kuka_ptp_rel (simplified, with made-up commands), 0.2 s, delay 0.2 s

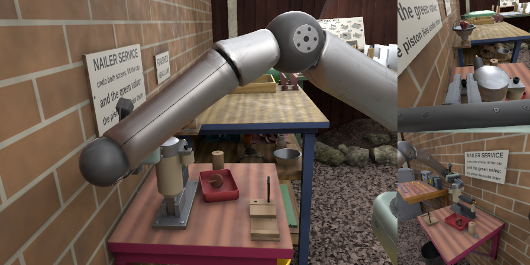R joints -11 51 13 71 -77 103 -53, 653 -9 193, 2 -97 -24, -100 -2 0, 9. Torso joints 383. Camera 429 643 441, 15 -94 -32, -99 -13 -6

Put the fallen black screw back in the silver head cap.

PTP_REL {A1 -0.02, A2 0.10, A3 -0.01, A4 0.04, A5 0.02, A6 -0.03, A7 0.14}
GRIP(13.8)
